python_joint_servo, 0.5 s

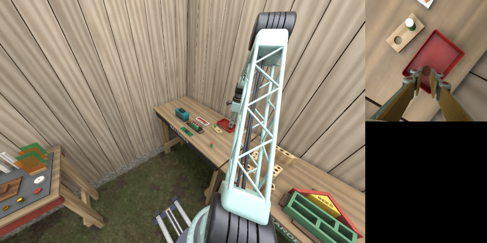R joints 59 48 93 0 39 -85, 467 -718 51, 0 0 -100, 44 -90 0, 21. Torso joints 156. Base. Camera 49 157 740, 63 -49 -60, -61 -79 0
arm.servo_j([1.024, 0.833, 1.631, 0.002, 0.678, -1.485])
arm.gripper.move(0.021)
torso.move(0.156)
base.move(0.000, 0.000, 0.000)

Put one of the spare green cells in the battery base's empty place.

arm.servo_j([1.024, 0.828, 1.630, 0.002, 0.684, -1.485])
arm.gripper.move(0.036)
